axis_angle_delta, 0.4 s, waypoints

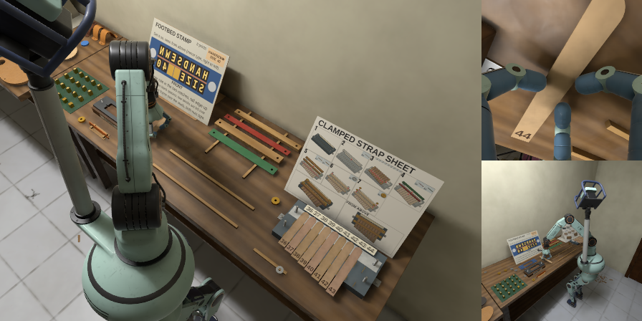R 323 380 846, 1 1 -100, 10 -100 0, 31, tips 0 -25 133, 19 12 132, -19 12 132. Base. Camera -245 -525 1954, 48 39 -79, 63 -77 0

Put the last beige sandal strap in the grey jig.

position: -0.2 -4.0 6.7; rotation: -0.34 0.50 -0.80 0.6; gripper: 1.6; thumb: 0.0 0.3 -0.2; index: -0.1 -0.2 -0.1; middle: 0.1 -0.2 -0.1
base: 0.0 0.0 0.0
